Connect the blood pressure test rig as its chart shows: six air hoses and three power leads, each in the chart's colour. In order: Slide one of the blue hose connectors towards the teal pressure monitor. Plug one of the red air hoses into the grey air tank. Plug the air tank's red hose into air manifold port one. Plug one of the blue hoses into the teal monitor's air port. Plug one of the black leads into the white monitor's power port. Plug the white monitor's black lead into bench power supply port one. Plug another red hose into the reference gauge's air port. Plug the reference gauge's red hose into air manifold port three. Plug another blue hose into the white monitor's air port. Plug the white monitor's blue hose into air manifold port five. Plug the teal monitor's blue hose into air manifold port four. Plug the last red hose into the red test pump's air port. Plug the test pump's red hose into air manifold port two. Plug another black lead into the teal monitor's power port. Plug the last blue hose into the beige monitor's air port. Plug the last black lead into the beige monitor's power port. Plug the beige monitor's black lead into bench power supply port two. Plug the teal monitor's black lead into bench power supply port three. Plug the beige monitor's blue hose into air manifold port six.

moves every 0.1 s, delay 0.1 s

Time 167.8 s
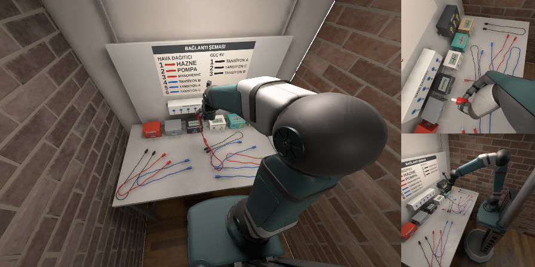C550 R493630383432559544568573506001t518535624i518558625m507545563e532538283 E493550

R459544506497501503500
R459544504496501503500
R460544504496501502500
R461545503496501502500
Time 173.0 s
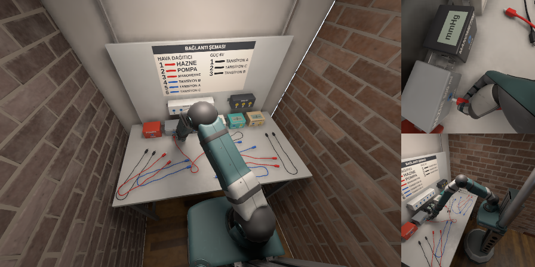C550 R452697405425549544559580512002t518534624i516558625m507545563e501579330 E493550

R500499503
R500499503
R500499504
R500500503500501501500
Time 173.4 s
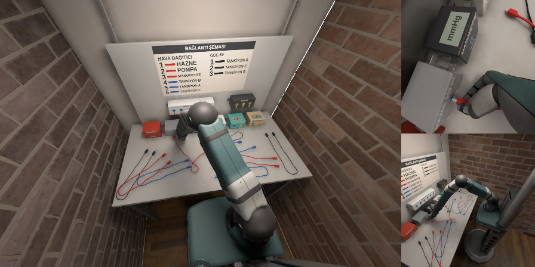C550 R452697406425549544559580512002t518534624i516558625m507545563e501580330 E493550

R499501502
R499501502499501500500
R499500503498501500500
R499498504498502500500t500512496i502488495
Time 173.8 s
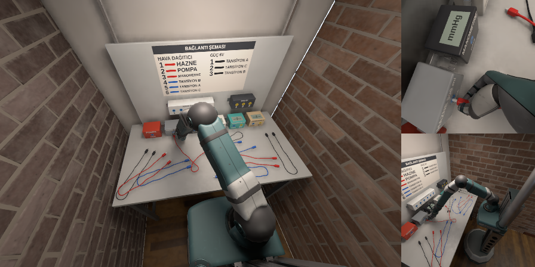C550 R452698407425549545559580510002t517534624i516558625m507545563e500580331 E493550

R498497505498502500500t502515495i503485494
R497497506498502500500t502517494i503483493
R498499504t505519493i504481492
Rt506521492i504479491
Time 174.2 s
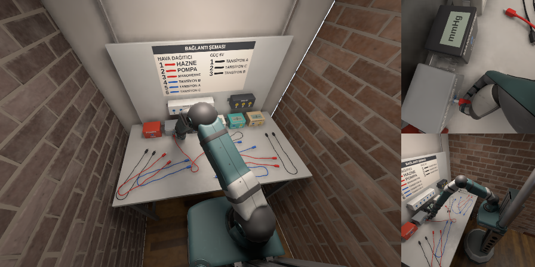C550 R451697408426551545559580506001t513535624i517558624m507545563e500581331 E493550

Rt507522491i503477489
hold
Rt508521491i504478490
hold
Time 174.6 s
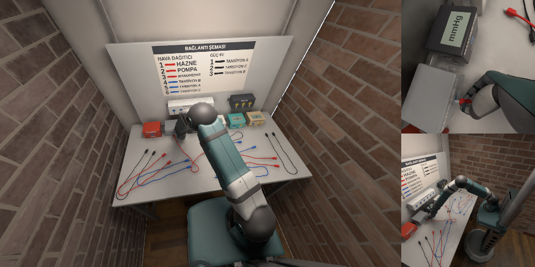C550 R451697408426551545559581506000t514537623i518556624m507545563e500581331 E493550

hold
hold
Rt509520492
hold
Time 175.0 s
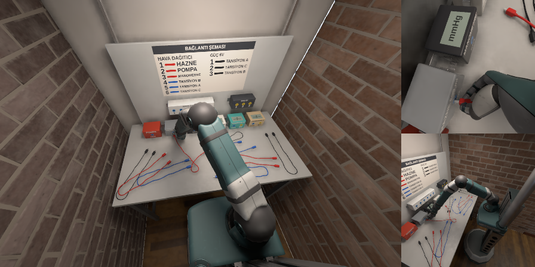C550 R451697408426551545559580506000t514537623i518557624m507545563e500581331 E493550

hold
R499499501
R500499499500500500500
R500500498t509521492
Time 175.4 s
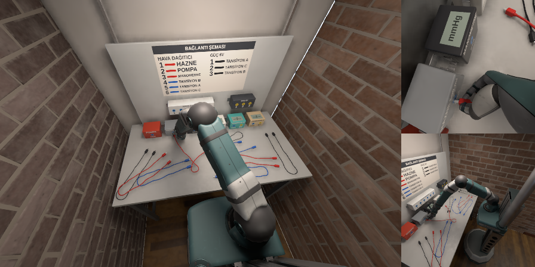C550 R451697408426551545559580506000t516536623i518558625m507545563e500580330 E493550

R500500497
Rt507516494i501483493
Rt502509497i499491497
R500500499
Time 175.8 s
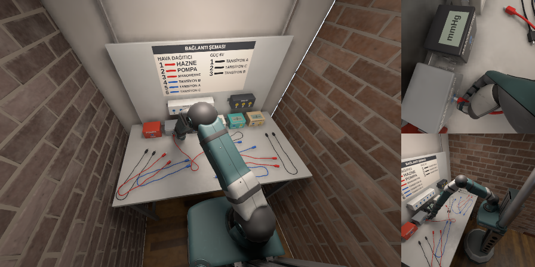C550 R451697407426551545559581506002t521534624i517558625m507545563e500580330 E493550

Ri500491497
Rt499509498
hold
hold
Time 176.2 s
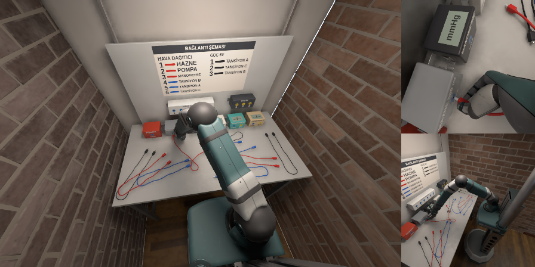C550 R451697406426551545559581506002t519534624i516558625m507545563e500580330 E493550

hold
hold
hold
hold
R501498500
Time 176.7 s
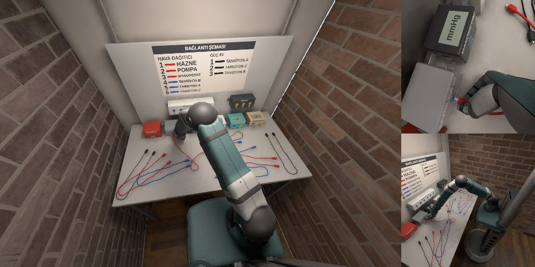C550 R451697406426551545559581506002t519534624i516558625m507545563e500580330 E493550

R501496501
R500496501
hold
R500499502
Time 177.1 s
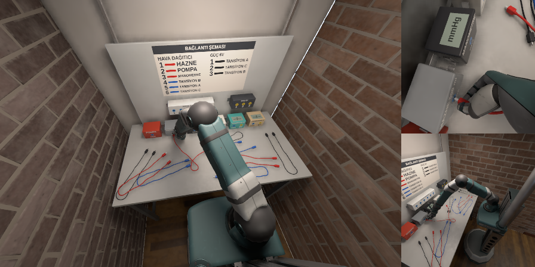C550 R451695407426551545559581506002t519534624i516558625m507545563e501579330 E493550

R500499503
R500501502501500501500
R500503501503499501500
R500503502507498503500
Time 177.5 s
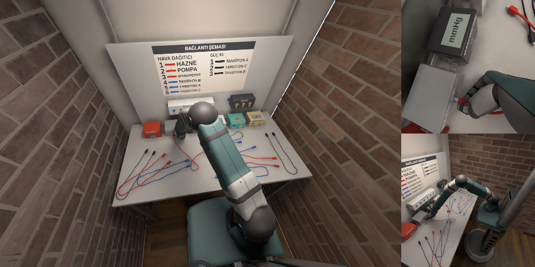C550 R451696408426549545558581508002t519534624i516558625m507545563e501580330 E493550

R501503503510498504500
R501504504513497505500
R500504505514497505500t501512496i502488495
R499503504509498503500t501515495i503485494
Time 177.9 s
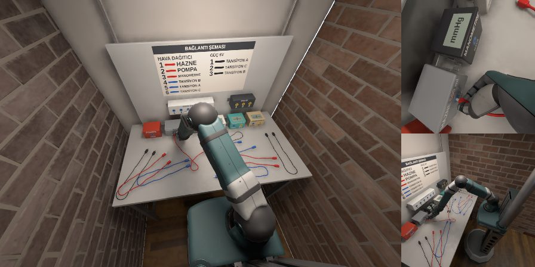C550 R452697409421536550553582524002t518534624i516558625m507545563e500582332 E493550

Rt501517493i503483493
Rt501519492i503481492
Rt502521492i504479491
Rt501522491i504478490
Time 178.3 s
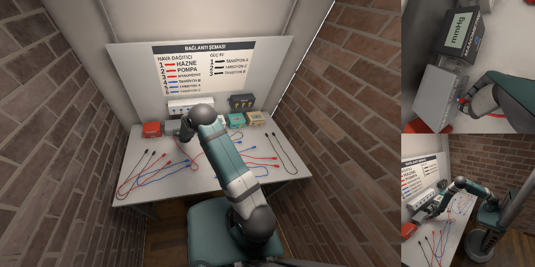C550 R452697409420534550552581527001t518535624i516558624m507545563e500583332 E493550

R498499502501501501500t502526488i505474487
R497500503501504505500t503534483i507467481
R496500505501507509500t504535482i507465479
R496499507501506507500
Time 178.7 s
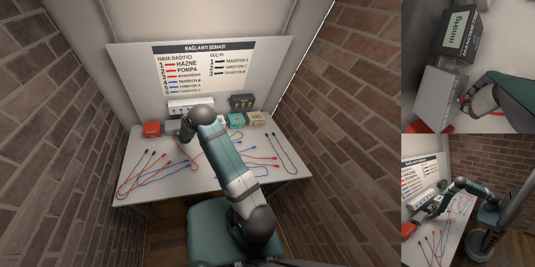C550 R451697410421529555548584524000t518536624i516558624m507545563e500584333 E493550

R496498509
R495497510
R495496511
R495496511t502535481i507466480
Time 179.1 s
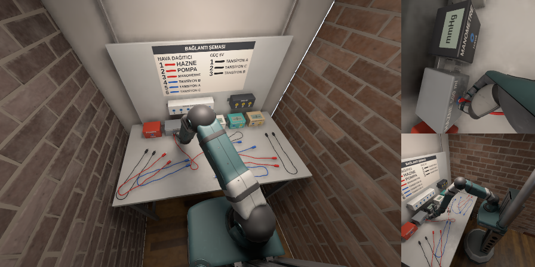C550 R451697411422527556547585523000t518536623i516558624m507545563e500585333 E493550

R496496509
hold
hold
R497498506
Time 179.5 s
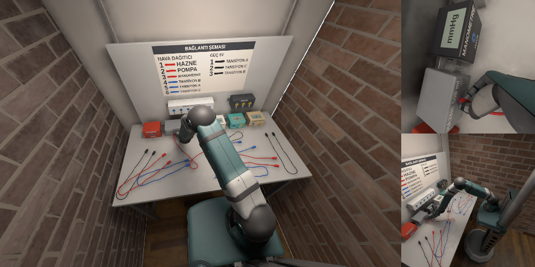C550 R451697412422528556547585523000t517537623i516559624m507545563e500585333 E493550

R499500504
R500500501
R500501500501500501500
R500501500
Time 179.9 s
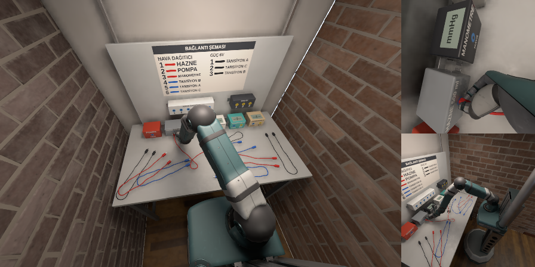C550 R451698411422526557546585524000t517536623i516558624m507545563e500585333 E493550

R500500500
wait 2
R500500500t501519492i503481492
Rt500499500i500499500
Rt500498500i500502500
Rt500496500i500504500
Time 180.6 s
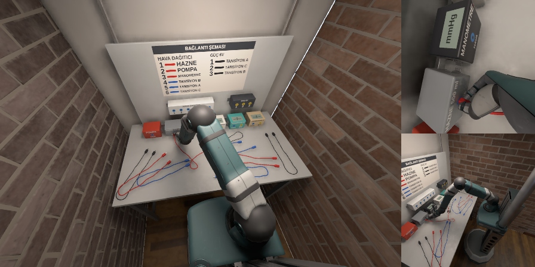C550 R451698411422526557546586524003t518534624i516559625m507545563e500585333 E493550

hold
hold
Rt500498500m500500502
Rt499498500m500497504
R504498496t498498501i499501501m500499507
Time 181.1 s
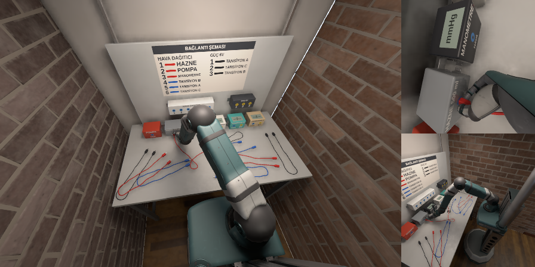C550 R451698411422526557546586524008t517531624i516563625m507545564e500585333 E493550

R511494489i499501501m500500504
R522487483502498497500m500500503
R532479479504494492500i500501500m499500502
R541474484506489485500
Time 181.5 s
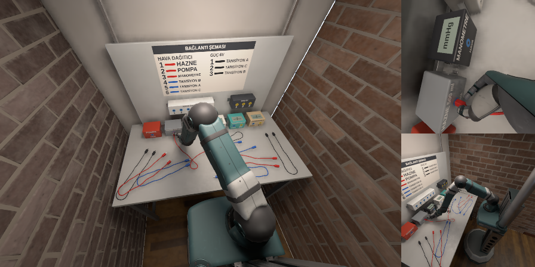C550 R458694405422528556548583527009t516529624i515564626m507543569e504576330 E493550

R548473493509484478500m500500502
R550477500511480474500m500500502
R549482503511478472500m500500502
R548486502509477471500m500500502
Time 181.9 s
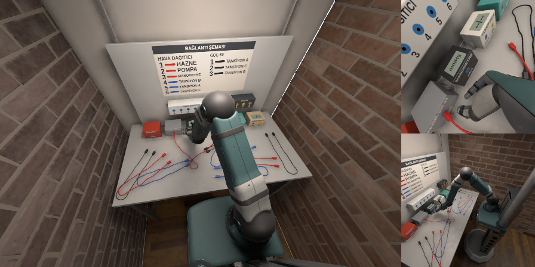C550 R477684402422547541562560551010t516529625i515565626m506543571e516565326 E493550

R546490501507477471500m500500502
R545493500507477471500
R544496497506476471500m500501502
R544498496505476471500
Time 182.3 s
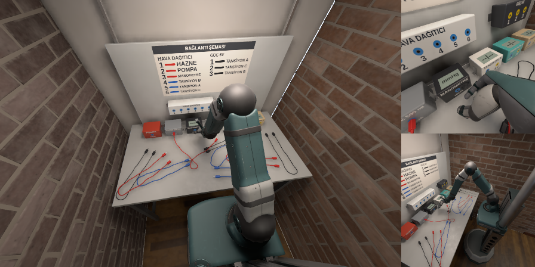C550 R497681401437574523558526577010t516529625i515565626m506543573e526559323 E493550

R543501494503476472500
R542504492502475472500
R540505491502475472500
R540507490501474472500
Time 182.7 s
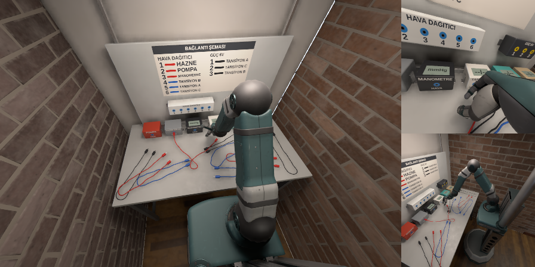C550 R516683397467594509532502595010t516529625i515565626m507544575e533557321 E493550

R539509489500474473500
R537512489499475475500
R532514490499478477500
R525516492499483483500
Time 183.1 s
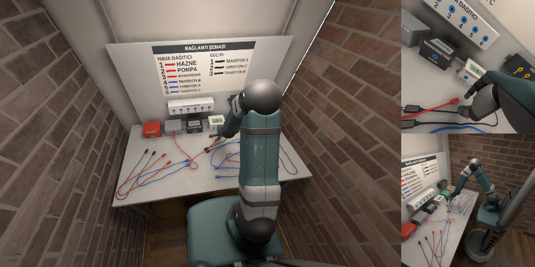C550 R533687393503600503495497600010t516529625i515565626m507544575e538557322 E493550

R516516495499489489500
R508512498499494494500
R503506499500498498500
hold
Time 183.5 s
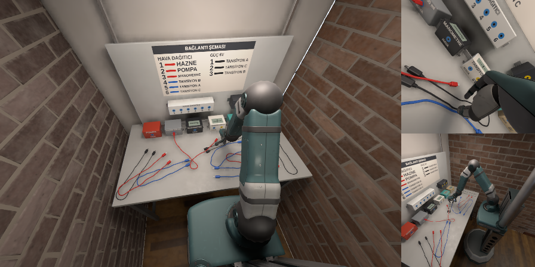C550 R539693391517599504480500598010t516529625i515565626m507544575e540560325 E493550

hold
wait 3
R501499500
hold
hold
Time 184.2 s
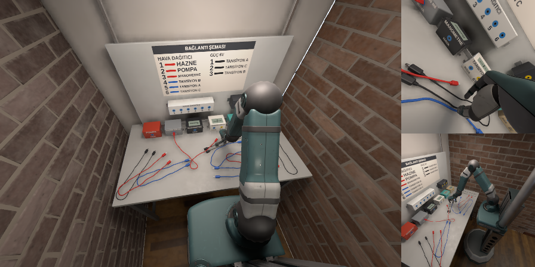C550 R540693391517599504480499598010t516529625i515565626m507544575e540560325 E493550

hold
R497495503502495497500t500488500i500511500
R494489506504489493500t500480500i500519500
R490485509506484489500
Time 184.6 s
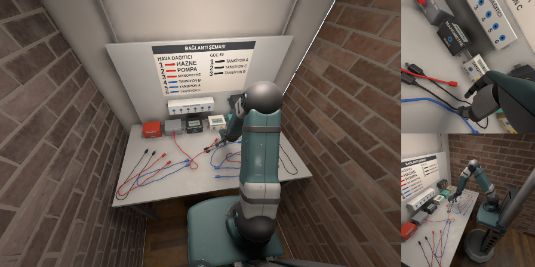C550 R539691392521597508473498596024t516520625i515574626m507544575e539559324 E493550

R487484512508480485500
R485486515510477482500
R484491515510476481500
R485499513510479482500
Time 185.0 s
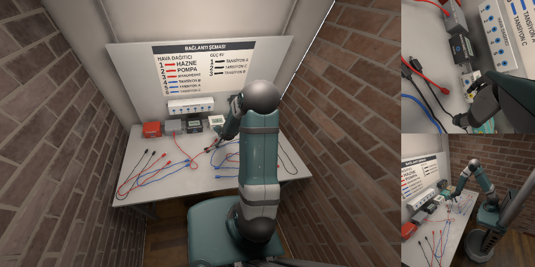C550 R534685399538587530442497582039t516509625i515584626m507544575e535558323 E493550

R486505510509483485500
R490509507506488490500
R494511504504493494500
R497508501502497497500
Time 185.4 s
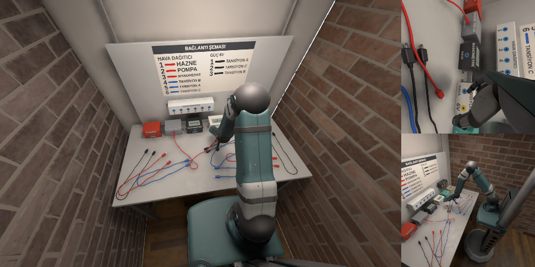C550 R530687403545576546428500569040t516509625i515584626m507544575e532563328 E493550

R499503500
hold
hold
R498507498t500506500i500496500
R496515496500499500500
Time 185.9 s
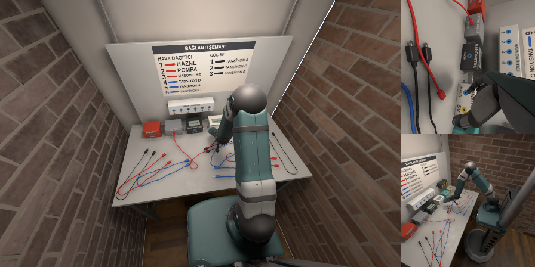C550 R529688403545576547427501569040t516509625i515584626m507544575e532564329 E493550

R495523495i500495500
R495527494501499501500t500504500i500495500
R496526496i500495500
R497521498t500503500i500495500
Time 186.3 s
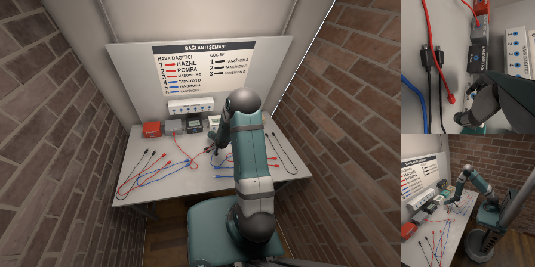C550 R528699400544576548426500568030t515515625i515578626m507544575e530572335 E493550

R498515498t500504500i500495500
R499509499t500504500i500494500
R500504500t500504500i500494500
R500502500t500504500i500494500
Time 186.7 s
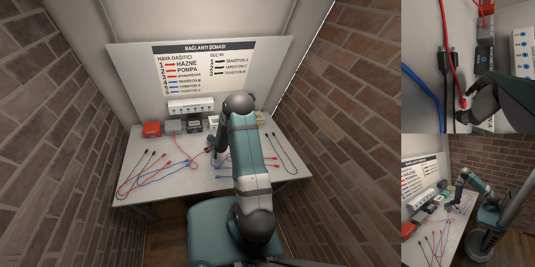C550 R527704400544576549426499567023t515519625i515571626m507544575e530576338 E493550

Rt500505500i500494500
Rt500505500i500494500
Rt500506500i500494500
Rt500506500i500494500
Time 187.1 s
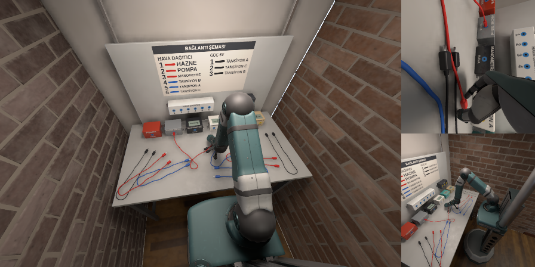C550 R527704400544576548426499567016t514523625i515564626m507544575e530576338 E493550

Rt501506500i501494500
Rt501506500i501493500
Rt501506500i501493500
Rt501507500i501493500
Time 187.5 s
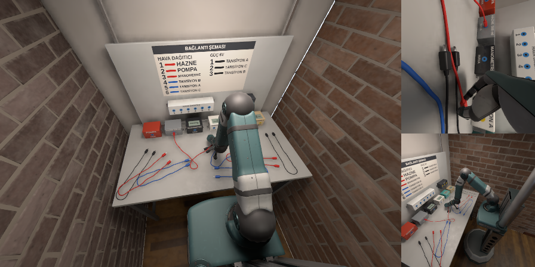C550 R527704400544576548426499567007t514529625i516557626m507544575e530576338 E493550

Rt501504499i500496499
Rt502513497i502487496m500500498
Rt502521493i503480492m500500497
Rt503527491i504477490m500500497
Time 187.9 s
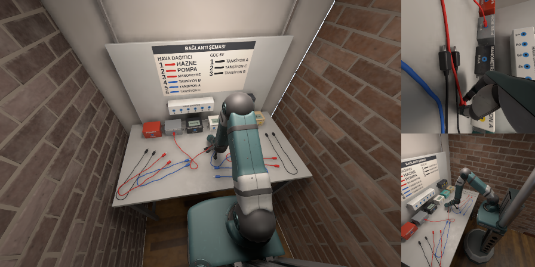C550 R527704400544576548426499567004t514529625i517553626m507544574e530576338 E493550

Ri503477490m500500497
Rt505528491m500500497
Rm500500497
hold
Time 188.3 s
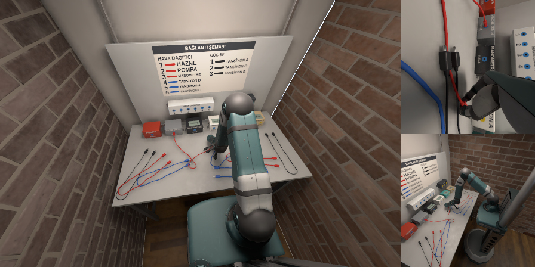C550 R527704400544576548426499567002t510530625i517552626m507544570e530576338 E493550

Rm500500497
hold
Rt504514497i502488496m500500499
Rt500500499i500501500m500500502
Rt500498500i500502500
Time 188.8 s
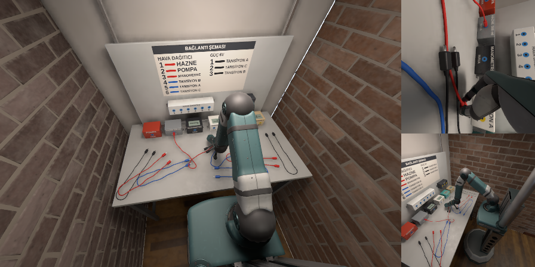C550 R527704400544576548426499567003t510530625i517552626m507544567e530576338 E493550

Rt500496499i499504500
Rt502493500i498517501m500500502
Rt504482498i498531498m500500503
Rt504475499i498536497m500500504
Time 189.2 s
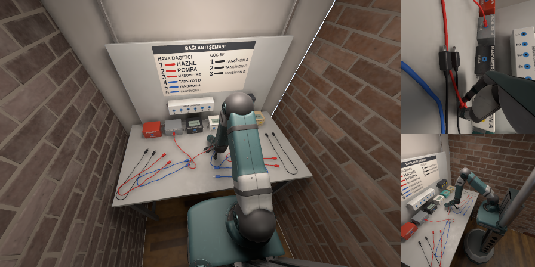C550 R527704400544576548426499567013t511523625i516560627m507544570e530576338 E493550

Rt503485499i500525497m500500502
Rt501494500i500509500m500500503
Rt501501500
Ri500498501
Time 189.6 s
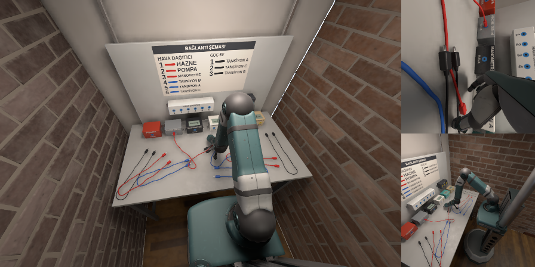C550 R527704400544576548426499567045t515506624i515588625m507544574e530576338 E493550

hold
R500495500t500501500i500499500
R500485501
R502475502
R504467504500501500500
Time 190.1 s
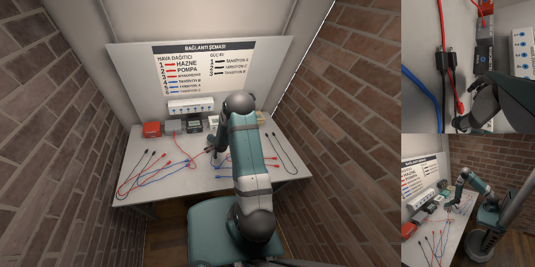C550 R527700400544576549426499567044t515506624i515587625m507544574e530571335 E493550

R505468505
R506477506500501500500
R505487505
hold
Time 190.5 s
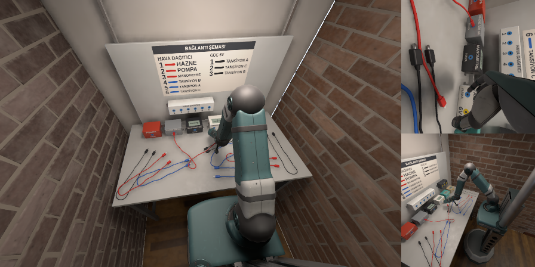C550 R529689403545576548427499569044t515506624i515587625m507544574e532564329 E493550

hold
hold
Rt500512500i500487500
hold
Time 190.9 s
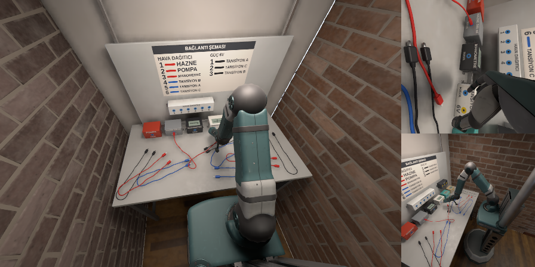C550 R529688403545576548427499569040t515508624i515584625m507544574e532564329 E493550

Rt500512500i500488500
Rt500509500i500488500
Rt500508500i500490500
Rt500508500i500495500
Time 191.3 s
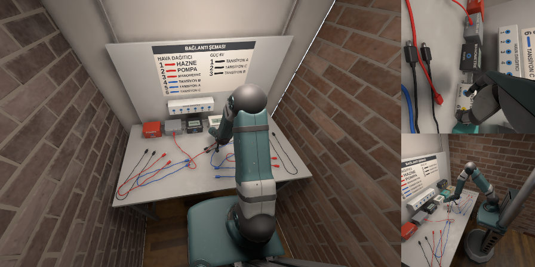C550 R529688403545576548427499569018t515522624i515568625m507544574e532564329 E493550

Rt500499500i500499500
Rt501504499i501493498m500500499
Rt500503500i500498500m499500500
hold
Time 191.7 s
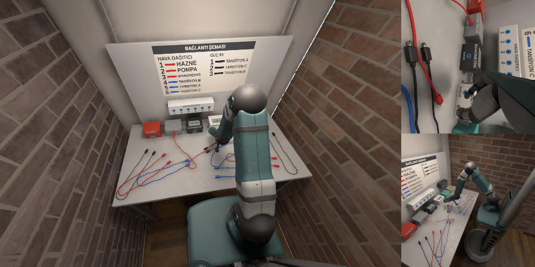C550 R529688403545576548427499569011t515527624i516563624m506544574e532564329 E493550

Rt500503501
Rt500506499i500493499m500500499
Rt500501500i500499500m501500500
Ri500501500
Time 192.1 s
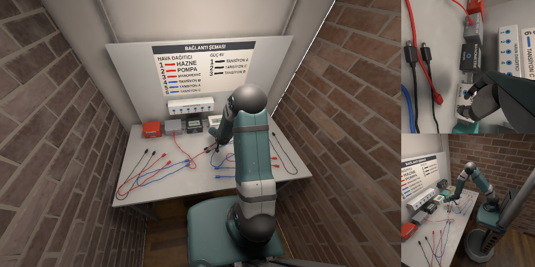C550 R529688403545576548427499569006t515531624i516560625m506544574e532564329 E493550

Rm500500501
hold
hold
R500499500
hold
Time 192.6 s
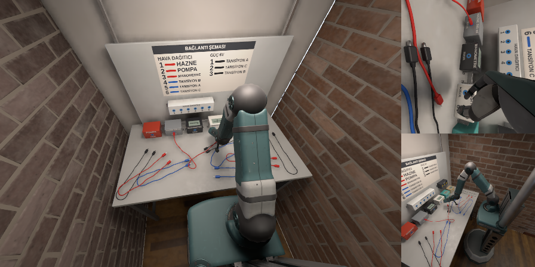C550 R529688403545576548427499569009t515529624i516564625m506544575e532564328 E493550

hold
R500504498499500500500
R500511496
R501519494
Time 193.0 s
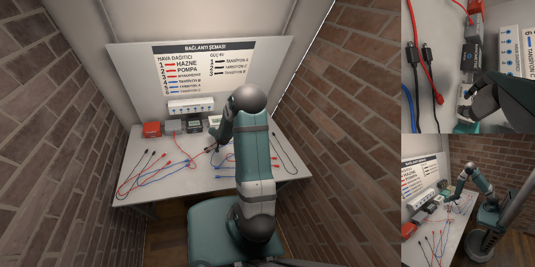C550 R529690402545576547427500569009t515529624i516564625m506544575e532565330 E493550

R501527493
R500528493
R500524495
R500518498
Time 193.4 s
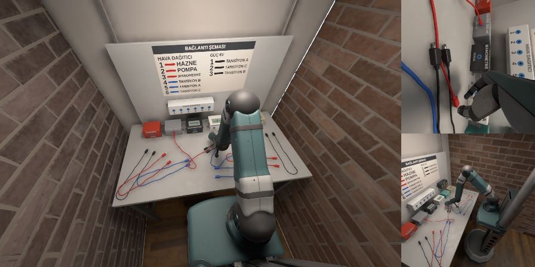C550 R530701399545576547427500569009t515529624i516564625m506544575e531573336 E493550

R500512499
R500507499
hold
R500501500
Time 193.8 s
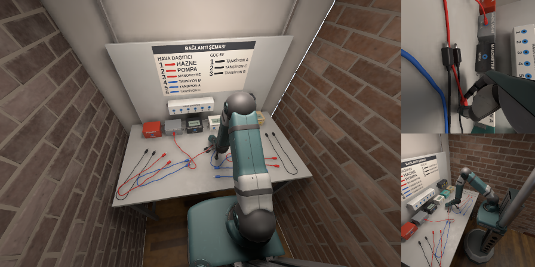C550 R530705399545576547427500569009t515529624i516564625m506544575e531576338 E493550

hold
hold
Rt500505500i500496500
hold
Rt500505500i500496500
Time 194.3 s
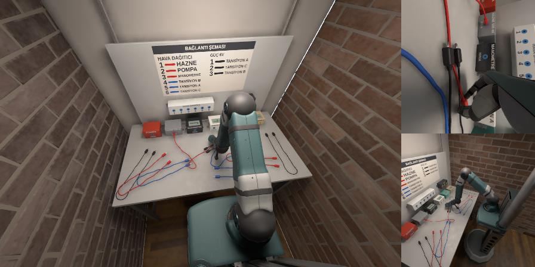C550 R530705399545576547427500569007t515531624i516562625m506544575e531576338 E493550

Rt500505500i500499500
Rt500505500i500501500
Rt500506500
Rt500506500
